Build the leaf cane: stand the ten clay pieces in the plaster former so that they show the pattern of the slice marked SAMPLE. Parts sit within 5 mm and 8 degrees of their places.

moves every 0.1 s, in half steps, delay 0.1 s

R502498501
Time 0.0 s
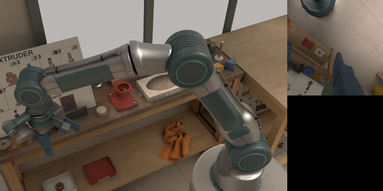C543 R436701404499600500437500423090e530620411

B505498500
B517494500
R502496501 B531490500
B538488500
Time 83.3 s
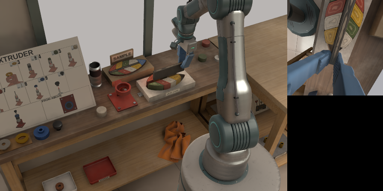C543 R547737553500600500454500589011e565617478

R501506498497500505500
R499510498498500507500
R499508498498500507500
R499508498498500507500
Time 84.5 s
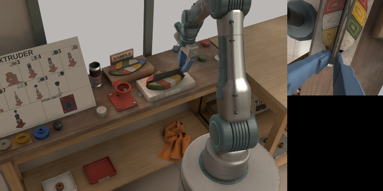C543 R547744553492600496454500589011e566620483

R501508496500500500500
R501508496501500498500
R499508498
R499508498501500498500
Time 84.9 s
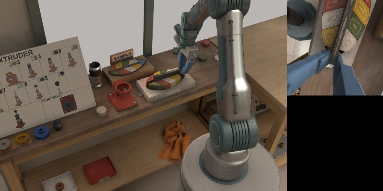C543 R547747553493600497454500589011e565621484

R499510498501500498500
R499510496503500495500
R499508496504500493500
R501506498505500490500
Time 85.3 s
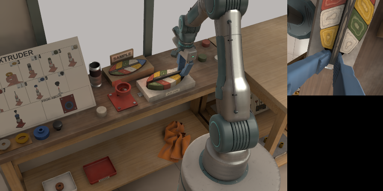C543 R547750553497600499454500589011e564622485

R501502498
hold
hold
R499498498500500500510
R498496499500500500508
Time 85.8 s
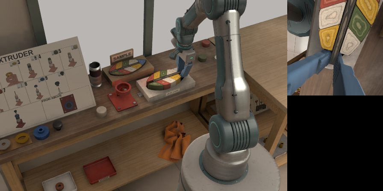C543 R547750553500600500454500589011e563622485

R498496501
R500492500
R500474500
R502452499
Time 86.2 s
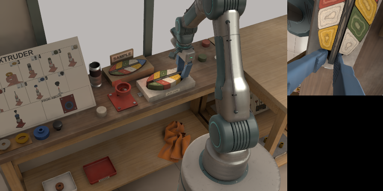C543 R547750553500600500454500589020e563621484

R508438500500494500500
R520442502500484500540
R544462514498462499540
R569484521495440497540
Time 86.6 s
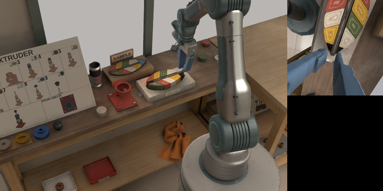C543 R550739554500600500447500585029e566618479

R590498529493422498525
R601500530494414500500
R605498531494410500500
R603496532492410502500
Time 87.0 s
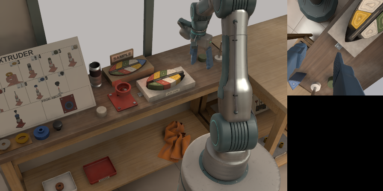C543 R568738560502600496411503545066e573621485

R602498532492410502500
R602500532492412502500
R601502530492414502500
R594506528492420502500
